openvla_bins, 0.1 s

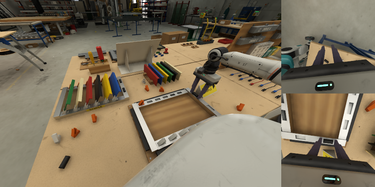R 370 0 628, 0 73 69, -36 -64 68, 54. L -470 241 203, 0 73 68, -74 -46 50, 29. Base. Head -34 43. Camera 483, 0 -73 -68

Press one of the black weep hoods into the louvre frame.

128 128 128 128 128 127 109 128 128 128 128 128 128 58 128 128 128 128 128
